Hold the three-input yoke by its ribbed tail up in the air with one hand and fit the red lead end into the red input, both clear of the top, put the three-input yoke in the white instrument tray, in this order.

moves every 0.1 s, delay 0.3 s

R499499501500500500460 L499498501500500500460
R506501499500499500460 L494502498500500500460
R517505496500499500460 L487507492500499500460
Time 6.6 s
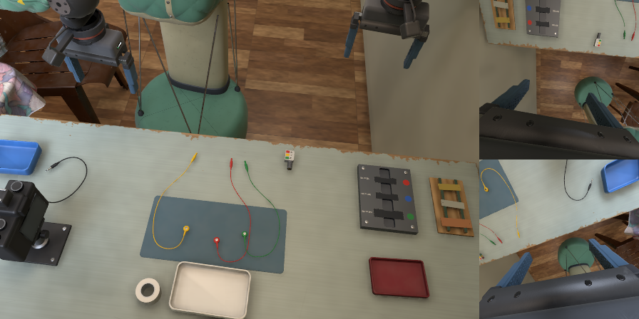C557 R436654398500600500403500525110e319613442 L575645409500600500403500525110e638645503

R530510493500498500460e516505489 L480514485500499500460e496497479
R540514489500497500460e540508479 L473519479500499500460e494496473
R546516488500496501479e548511476 L468521476499498500470e493491470
R548517488499496500500e549511478 L467521476499498500500e493483470
R546517489499496499500e548512481 L467522477500498500500
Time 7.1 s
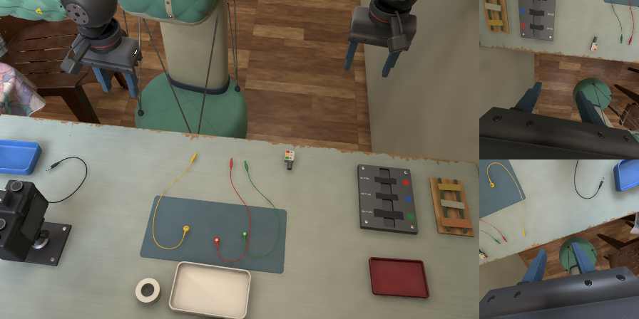C557 R445658395500600500403500523039e325613439 L568650404500600501403500524056e637644499

R547516488499496499500e551512482 L466522476500498500500
R546516488499496500500e552512484 L467522477499498501500
R546516488499496500500e551513487 L469523478499498501500e489475471
R546518489500496499500e551514489 L470526479e487473469
R543519489500496499500 L472527479499498500500e486474470
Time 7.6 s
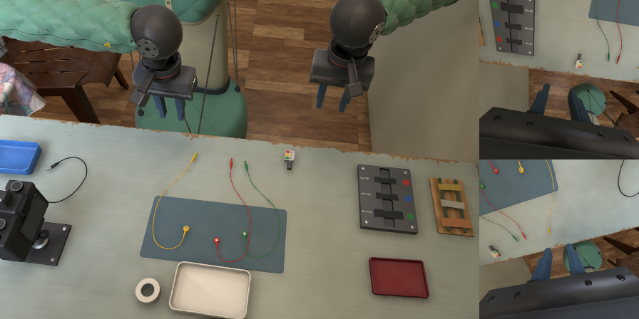C557 R472668387500600500401500515028e349618428 L551663390501600501402500520037e633635483

R541524489499496499500 L475532483499498500500e486481472
R535528491499496500500 L482535489e488485478
R524531495499497500500 L490534494499499501500e492489486
R511531498499498499500 L496530499e495498491
R501525500 L498522501
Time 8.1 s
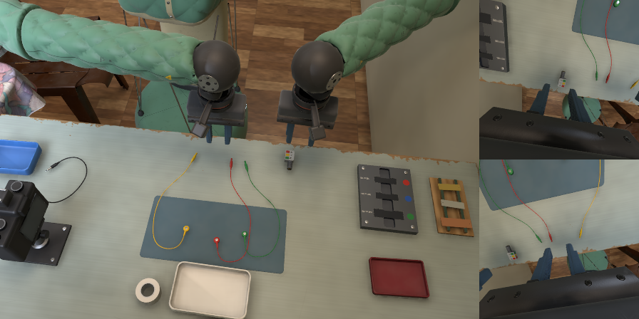C557 R496680380500600501400500508028e374624422 L537680379501600501401500517037e627623469

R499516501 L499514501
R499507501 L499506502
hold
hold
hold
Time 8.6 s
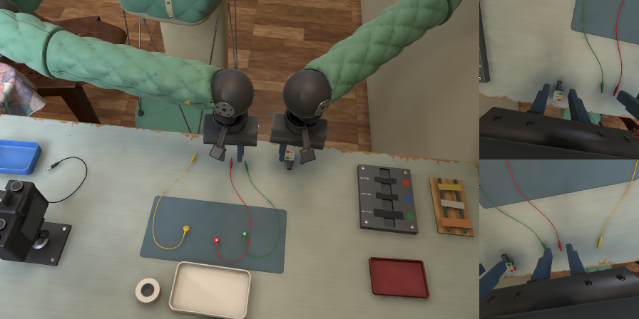C557 R500694379500600500400500505028e381632421 L535693378500600500401500516037e625621466

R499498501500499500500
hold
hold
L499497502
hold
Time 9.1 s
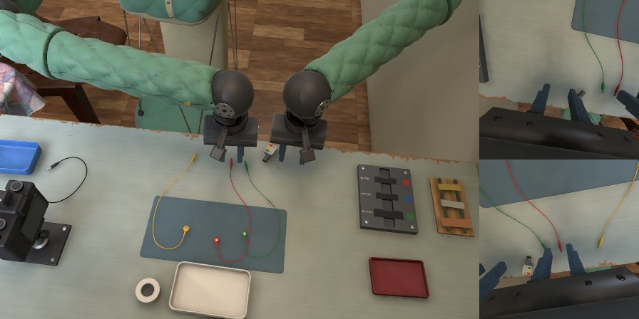C557 R500694379500600500400500504028e381632421 L535693378500600500401500516037e625622466

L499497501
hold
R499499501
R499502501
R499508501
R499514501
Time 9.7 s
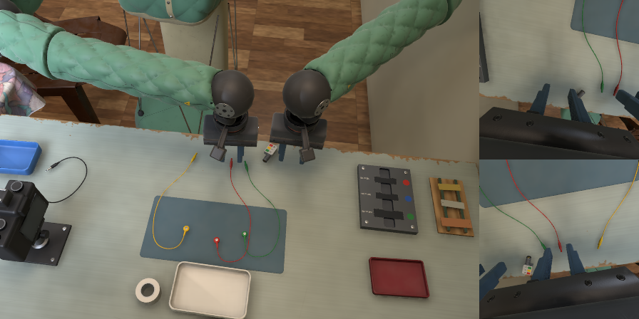C557 R500694379500600500400500504028e381632421 L535693378500600500401500516037e625621466

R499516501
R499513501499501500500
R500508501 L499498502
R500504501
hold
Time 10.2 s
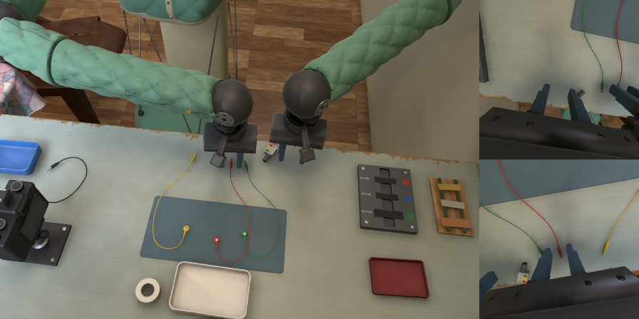C557 R500701379500600500400500505028e381636421 L535693378500600500401500516037e625621466

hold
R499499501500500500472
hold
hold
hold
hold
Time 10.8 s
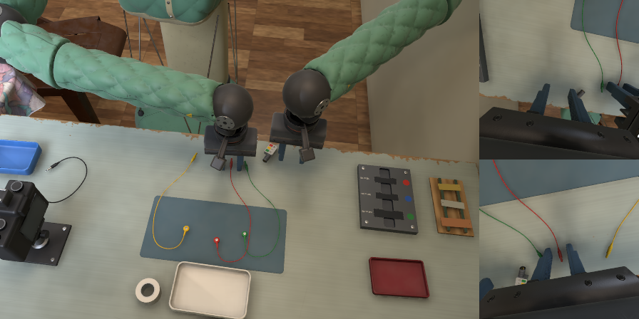C557 R500703379500600500400500505028e381638421 L535693378500600500401500516037e625622466

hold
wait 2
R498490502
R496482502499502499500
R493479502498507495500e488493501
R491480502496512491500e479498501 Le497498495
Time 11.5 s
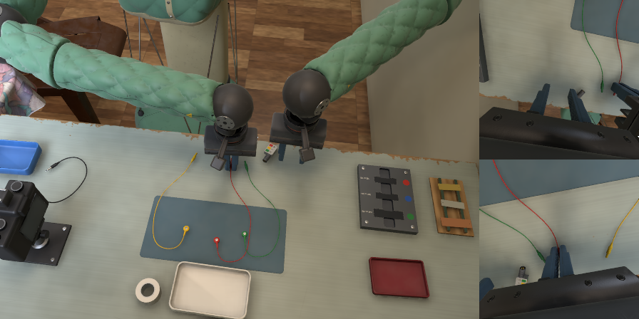C557 R500703379500600500400500505005e381638421 L535693378500600500401500516037e625622466

R489482501495514490500e475503502 L495499503500503500500
R490486501495514490500 L490499504500507500500e493485490
R490490501495515489500 L486503506500511499500e491484487
R490488500496515489500 L483500506500514499500e491485486
R489489501496514490500 L482502507500515500500e491489486
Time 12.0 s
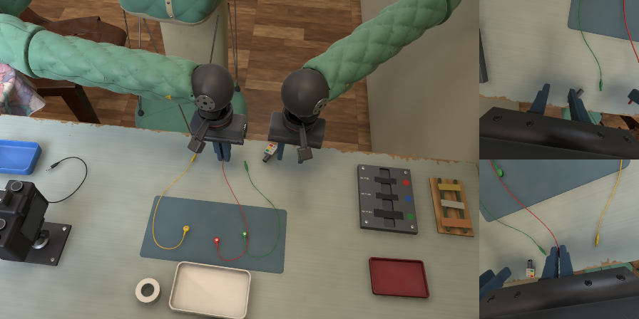C557 R496693379511599492403513523005e371634422 L533693379499600500402499520037e625621465

R490489501495515490500 L482503508500516500500
R490488501495515489500 L482504508500515500500
R490488501495514489500 L484506506500512500500
R489488500495514490500 L490508504500508500500
R489489500495514490500 L495510503500504500500
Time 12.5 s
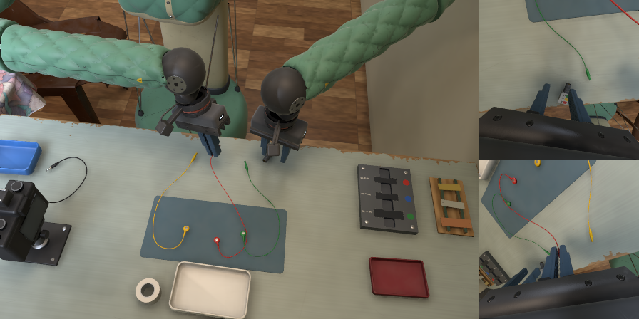C557 R491688379526594478418534546005e356636424 L524695382500600500411500545037e621615460

R491490501495513491500 L498510502
R492491501496511492500 L499508501e495495493
R494493500497508495500 L500505501e495492494
R496495500499504497500 L499501501e495492494
Le495493494
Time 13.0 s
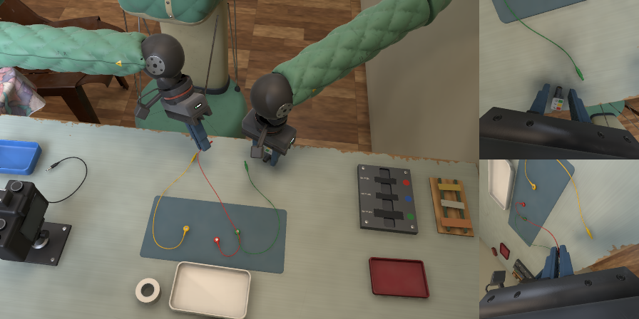C557 R486683379535585461440552561005e344639428 L521701384500600500416500554037e619613457

hold
R499499502
L500499502500500500464
hold
hold
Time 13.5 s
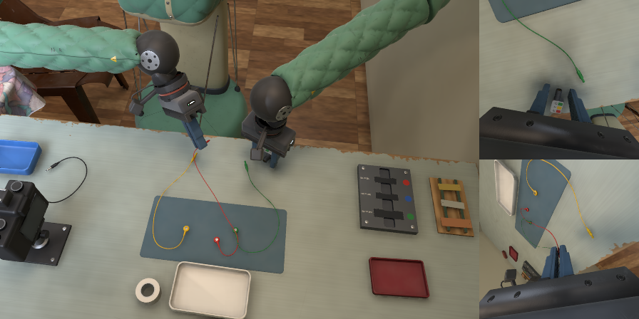C557 R484681378536583458446555563005e341641429 L521702383500600500416500554037e617610456

hold
hold
R500498501499501500500
hold
R499498501500500500500
hold
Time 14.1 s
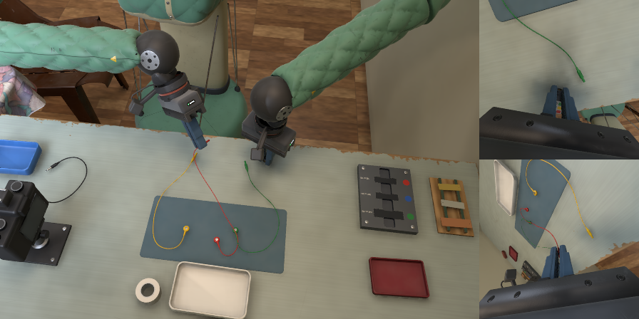C557 R484681379536583458445555563005e341641429 L521702384500600500416500554010e618610456

hold
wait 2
R500498502 L500498501
R499497503
hold
L500498502
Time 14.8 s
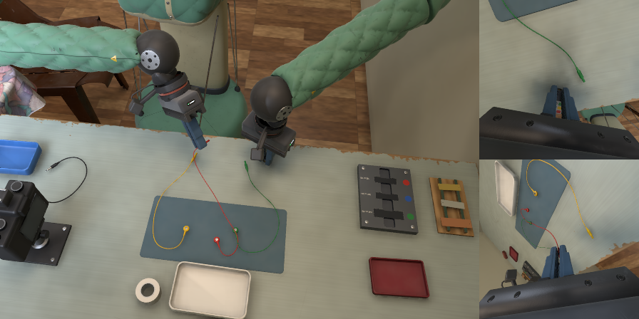C557 R484681378536583458446555563005e341640429 L521702384500600500416500554010e618610456

hold
hold
L499490501
L499482501501499500500
L498482500504493500500
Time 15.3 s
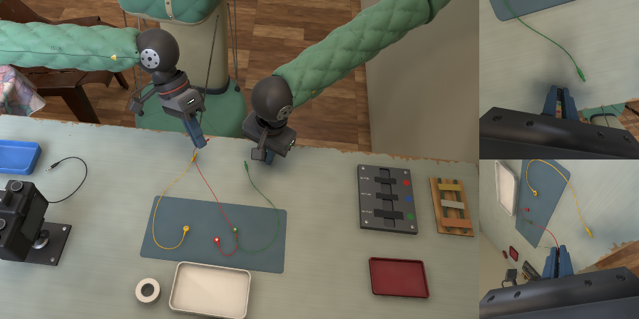C557 R484681379536583458446555563005e341640429 L521702384500600500416500554010e618611456

L497486499507486501500
L496489497508484501500
L497491498508484501500
R502499500 L497492498508484500500
R504498500 L496493498508484500500e490496486
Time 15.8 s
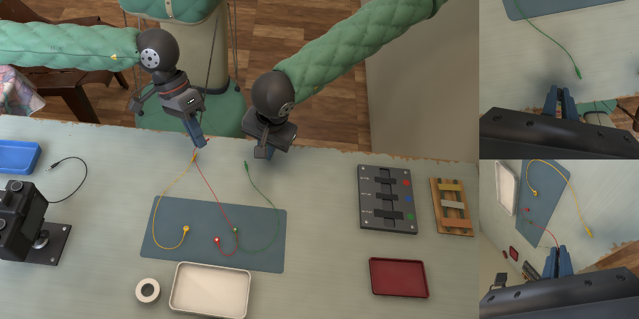C557 R484681379536583458446555563005e341640429 L520696383499600506411497545010e617608456

R506498499 L496493498508483501500
R508499499e512501496 L496494499508483501500
R509499498e512501496 L496494498509484501500e491496488
R508498497e510503497 L496494498509484501500
R507497498e510502497 L495493497508484501500
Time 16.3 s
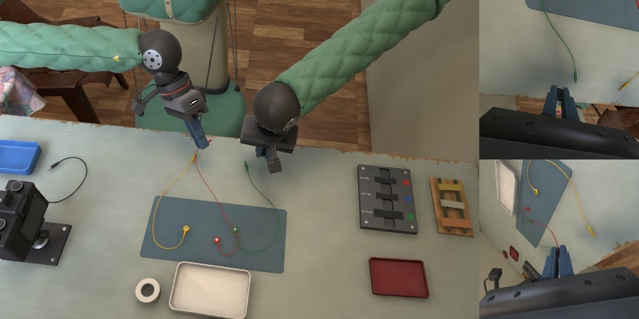C557 R486681378536583458446555563005e343640428 L519693381494598520401491514010e613605452

R508501499e511506497 L496496498508484500500
R508499498e512505497 L496495498508484500500e493501491
R508497498e512502497 L495493497507484501500e494502493
R508500498e511506497 L496495498508484501500
R509496498499500499500e512503497 L496492497508483501500
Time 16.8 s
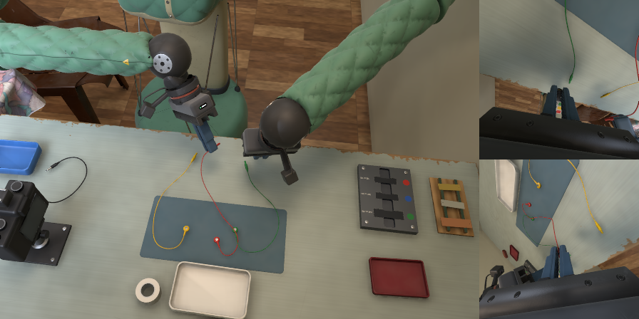C557 R491682376536583458446555563005e348640427 L517691380485593533402491482010e610602448

R508499498 L495494498508483501500
R507500498 L495495498508484501500
R507499498 L496495497507486501500
R506498499 L496495498506488501500
R504498500 L497496499504492500500
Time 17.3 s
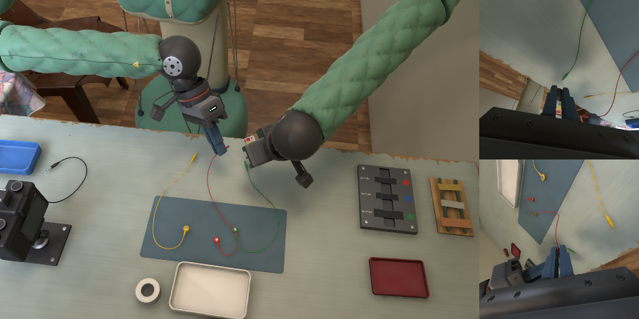C557 R496682374536583457446556563005e352640425 L514688378472587540413494451010e610602447

R502498501 L498497500502496500500
R502498502 L499497501501498500500
R502498503
R501499503
hold
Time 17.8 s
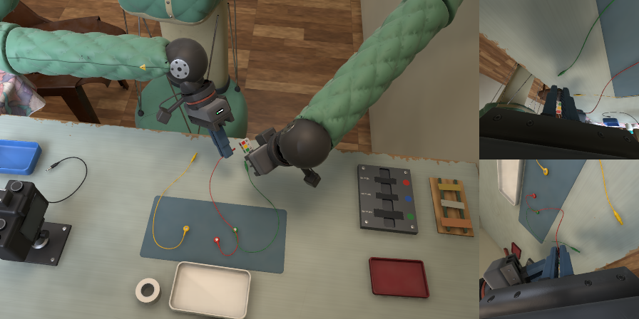C557 R499682373537583457446556563005e355640425 L513687376464583542423499436010e609603447

hold
hold
R500496502
R502495503
R502496503
R502497503
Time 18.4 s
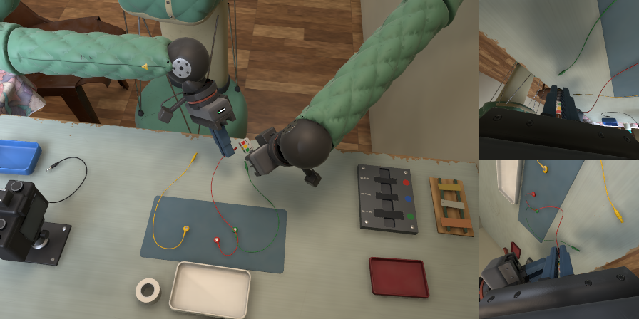C557 R499682374537583457446556563005e356641424 L513687376464583542424500435010e609603447

R501498503
R501498503
hold
hold
hold
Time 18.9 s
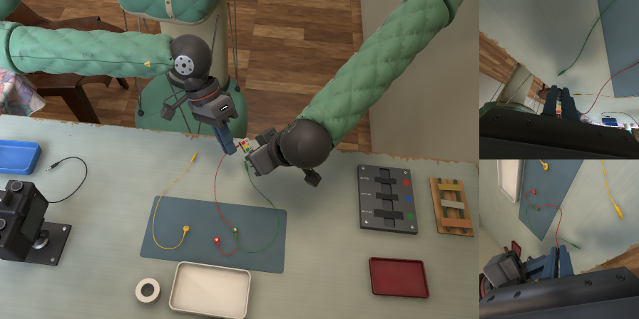C557 R500681375536583457446556563005e357640424 L513687376464583542424500435010e609603447

R500499501
R501499502
R501499503
R502499504
R503499504
R504498505e509499498
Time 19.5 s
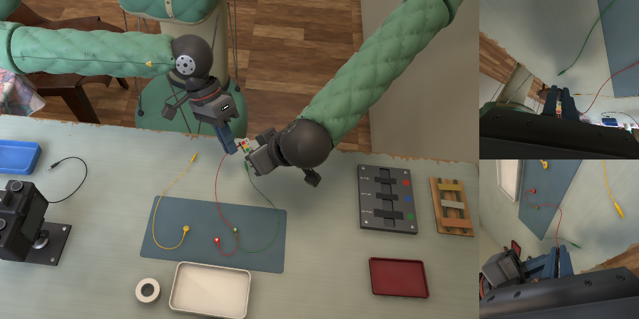C557 R501681375537583457446556563005e357640424 L513687376464583542424500435010e609603447

R505498506
R506498507
R507497507
R507498508
hold
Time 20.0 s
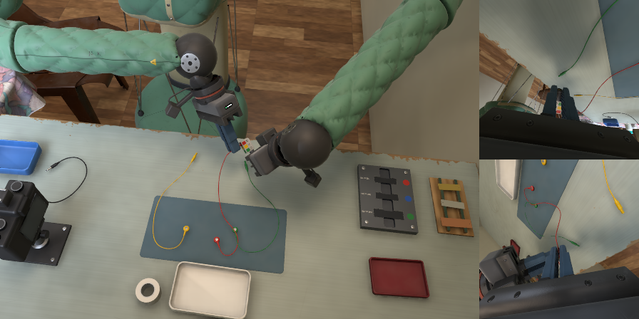C557 R503681377536583457446556563005e359639424 L513687376464583543423500436010e610604448

hold
R500498502
R497498499
R495498498
R496498498
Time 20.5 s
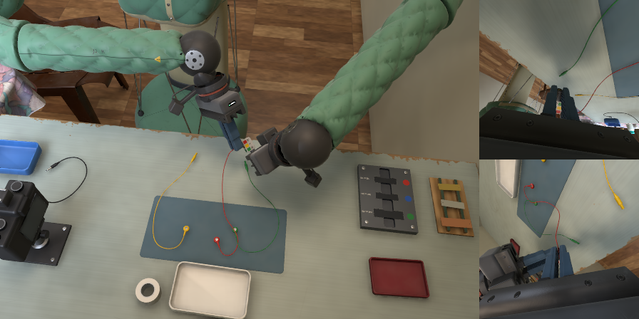C557 R504681378535583457446556563005e360639423 L514687376464583543423500436010e610604448

R497499499
hold
hold
R498498500
R498498500500501501519
hold
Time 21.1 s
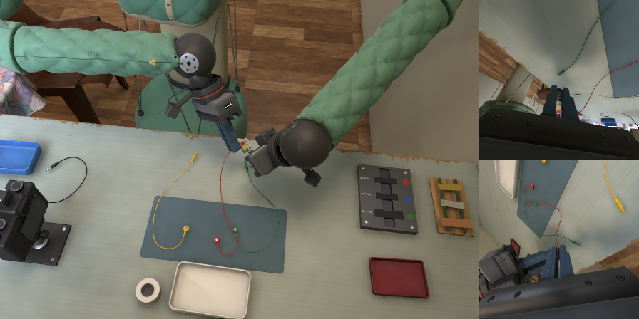C557 R503681377537583458446556563005e358640424 L513687376463583542424500434010e610604448

R499498501
R500498502
R499497502
R495490505
R489481508 L499498501
R484473511
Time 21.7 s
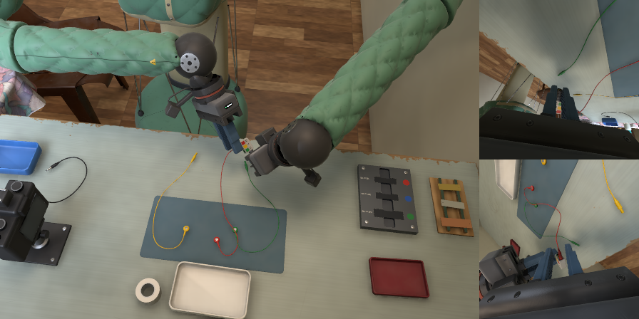C557 R502681376536583458446556563024e359640424 L513687376464583542424500435010e610604448

R482471511e487488503
R485474510e489488503 Le496501494
R489481507e494492502
R494491504
hold
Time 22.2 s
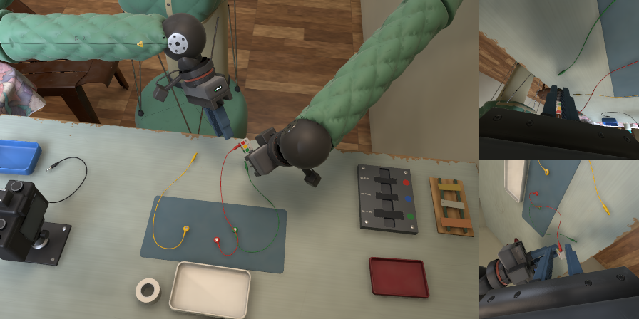C557 R497671380536583457446556563024e353635425 L513687376464583542424500435010e610603447

hold
hold
L497498493498504499500e488492485
L495498482495508499500e479487476
L491499472492512498500e471486469
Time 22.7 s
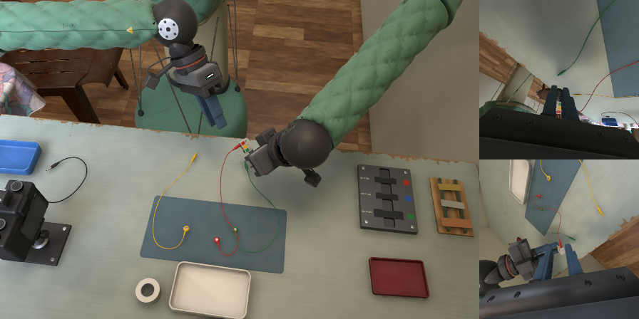C557 R494667382536583458446556563024e350631426 L513687376464583542424500435010e610604447

R499500502 L490500466491514498500e468491467
L489499462490515498500e465491466
L490499462489516498500e466494468
L490498463489516498500e467497470
L490498462490516498500e466498471
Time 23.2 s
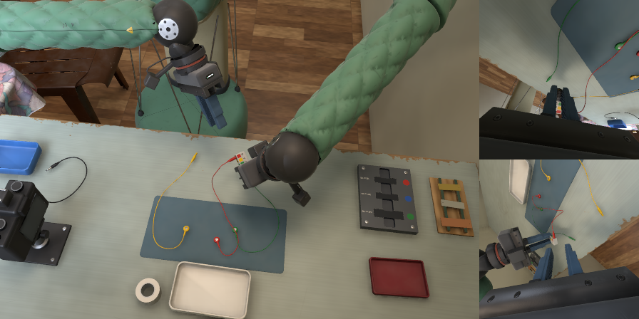C557 R494667382536583458446556563024e350631426 L510687364472588539414496449010e600598438

L489498461490516498500e466501471
L489499461489516497500
L489499462489515497500
L489498462490515498500
L489497461490516498500
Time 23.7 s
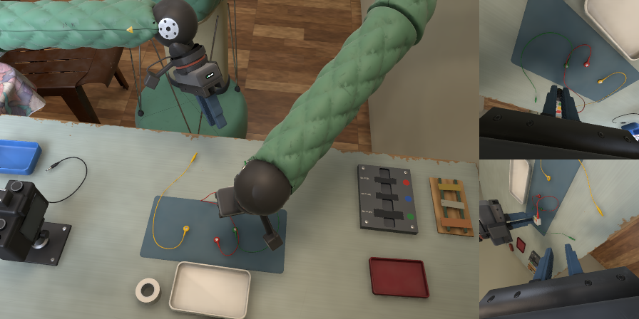C557 R494667382536583458446556563024e350631426 L504688343485595529403492479010e584595424

L489498460489516498500
L489499462489516498500
L489500462489516498500
L488503463490516498500
L490510467491515498500
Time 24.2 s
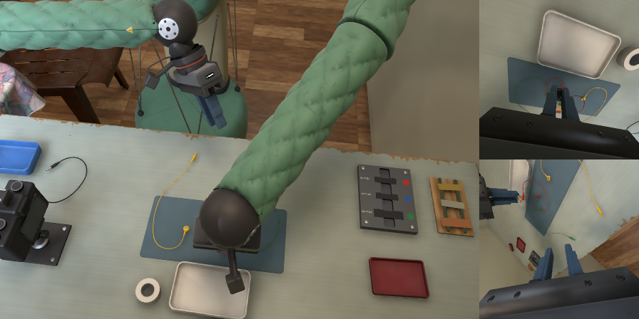C557 R494667382536583458446556563024e350631426 L498688321496599514401494510010e568594414

L494519479493513499500e475513484
L497526492496509500500e477508487
L500521499e482507490
L500513501500501500500e485508491
L500505502e488509492
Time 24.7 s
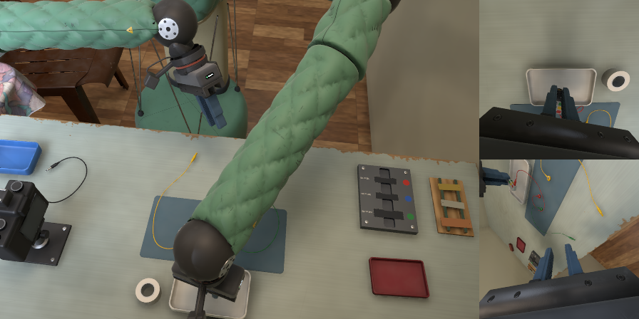C557 R494667382536583458446556563024e350631426 L492694303500600499407500538010e556597407

L500503501e490510493
Le492510494
hold
L499498502
hold
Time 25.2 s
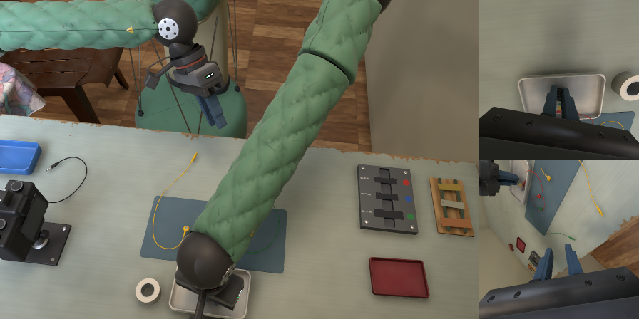C557 R494667382536583458446556563024e350631426 L492701302500600498409500541010e552597406

hold
hold
L499498501499500500516
hold
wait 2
L500492502
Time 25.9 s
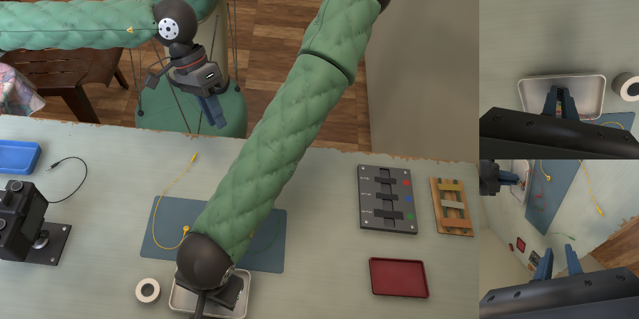C557 R494667382536583458446556563024e350631426 L492701302500600497409501541019e552596406

L500483502
L500472504
L501462508
L502456514
L504459521
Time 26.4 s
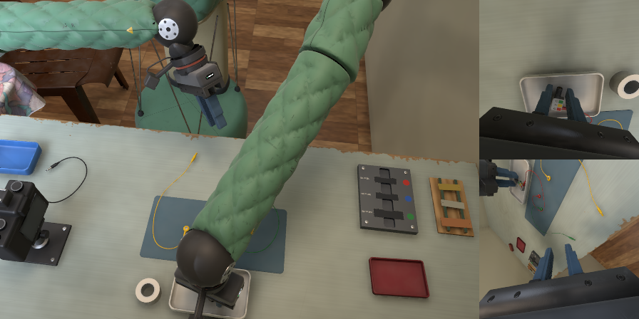C557 R494667382536583458446556563024e350631426 L492698302499600497409501541026e553595407

L505465521
L504475516
L502485510
L500493505
hold
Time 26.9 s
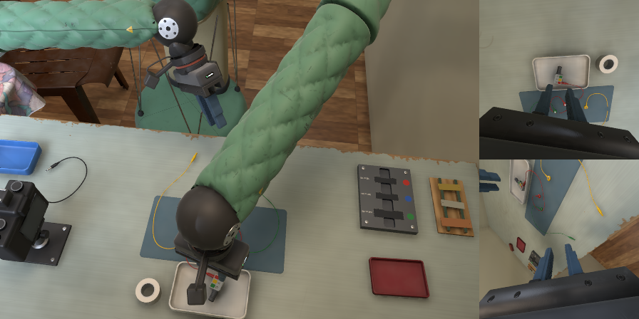C557 R494666382536583457446556563024e350631426 L494679310499600497409501541026e560584414

hold
hold
hold
hold
hold
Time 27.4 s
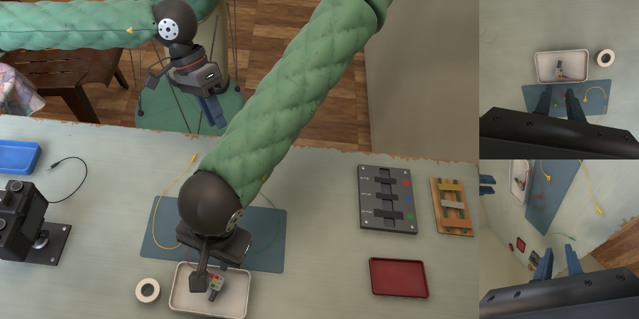C557 R494667382536583458446556563024e350631426 L495675312499600497409501541026e562582416

hold
hold
hold
hold
hold
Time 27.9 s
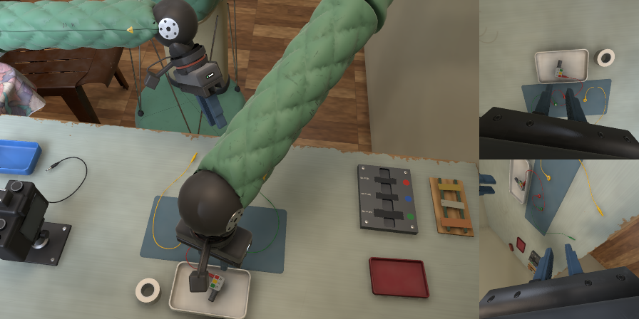C557 R494667382536583458446556563024e350631426 L495675312499600497409501541026e562582416

hold
hold
hold
hold
hold
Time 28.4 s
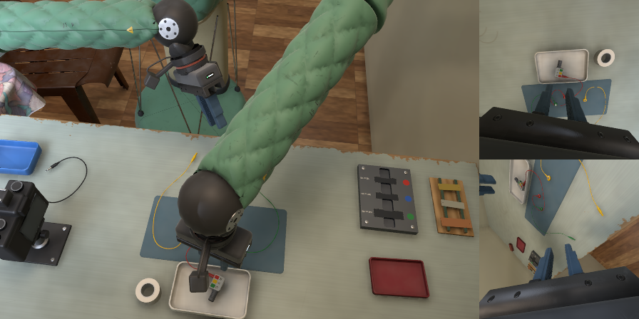C557 R494667382536583458446556563024e350631426 L495675312499600497409501541026e562582416

done
